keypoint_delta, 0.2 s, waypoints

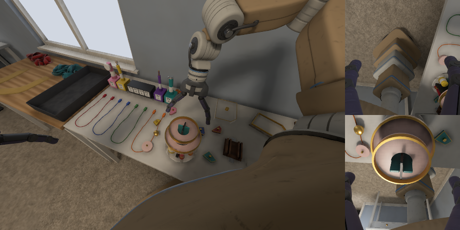R 58 361 279, -12 95 -28, 93 2 -36, 126, tips 0 -81 142, 0 81 142. L -340 290 69, 0 100 0, 20 0 98, 126, tips 0 75 146, 0 -74 147. Base. Head -29 52. Camera 612, 0 79 62, 100 0 0

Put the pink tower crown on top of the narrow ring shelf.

R484500498505501500495501501t500513504i500489504 L500500500t500500500i500500500 B500500500
